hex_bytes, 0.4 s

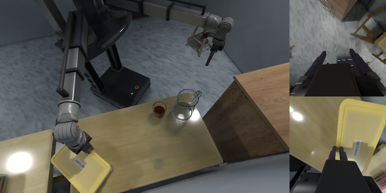R -310 674 103, -7 99 -9, -56 -12 -82, 12. L 393 675 665, 0 100 0, -52 0 -85, 80. Camera 795, -5 86 50, 100 6 0

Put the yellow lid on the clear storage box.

8007FB836800800800FFF80180882A800800800000
